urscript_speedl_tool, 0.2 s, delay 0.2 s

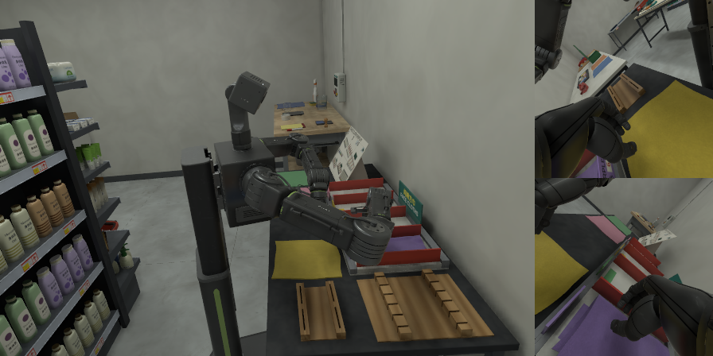R 305 662 1081, -1 100 4, 9 -3 100, 19, tips 13 24 104, 18 55 105, 3 55 105, -10 55 102, -23 57 91. L 122 661 1097, -1 100 -1, 9 1 100, 19, tips 12 -24 104, 18 -55 105, 3 -55 105, -11 -55 102, -23 -57 92. Base. Camera 782, -4 37 93, 100 10 0

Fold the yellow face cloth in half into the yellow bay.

speedl(in_tool([0.013, 0.000, -0.006, 0.00, -0.01, 0.00]), a=5) # right
rq_move(195) # right
set_thumb([0.000, 0.000, 0.000]) # right
set_index([0.000, 0.000, 0.000]) # right
set_middle([0.000, 0.000, 0.000]) # right
set_ring([0.000, 0.000, 0.000]) # right
set_little([0.000, 0.000, 0.000]) # right
speedl(in_tool([0.013, 0.000, -0.003, 0.00, -0.01, 0.00]), a=5) # left
rq_move(196) # left
set_thumb([0.000, 0.000, 0.000]) # left
set_index([0.000, 0.000, 0.000]) # left
set_middle([0.000, 0.000, 0.000]) # left
set_ring([0.000, 0.000, 0.000]) # left
set_little([0.000, 0.000, 0.000]) # left
set_base([-0.233, 0.080, 0.01])
